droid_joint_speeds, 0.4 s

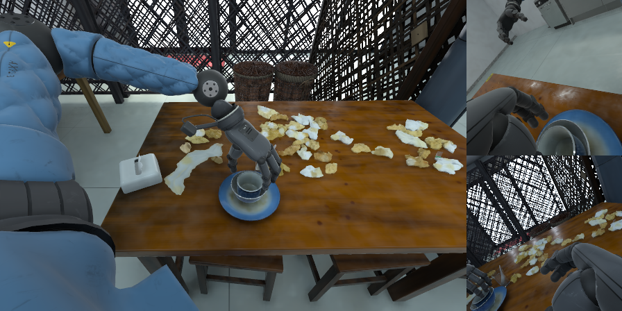R joints 75 69 -66 120 123 -30 26, 503 -133 168, -31 85 -43, 94 34 0, 80, tips 16 -2 124, 28 94 125, 6 95 125, -17 95 121. L joints -28 110 34 123 120 -42 -44, 466 263 91, 4 1 -100, -26 97 0, 74, tips 17 -1 124, 28 -92 125, 6 -92 125, -17 -92 121. Torso joints 174. Camera 199 59 458, 53 52 -67, 70 -71 0

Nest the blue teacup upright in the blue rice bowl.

[0.00, 0.00, 0.00, 0.00, 0.00, 0.00, 0.00, 0.17, 0.000, 0.000, 0.000, 0.000, 0.000, 0.000, 0.000, 0.000, 0.000, 0.000, 0.000, 0.000, 0.56, -0.28, 0.04, 0.26, 0.00, -0.49, 0.34, 0.00, 0.000, 0.030, -0.005, 0.005, -0.027, -0.005, 0.000, -0.031, -0.002, -0.001, -0.032, 0.000, 0.000]
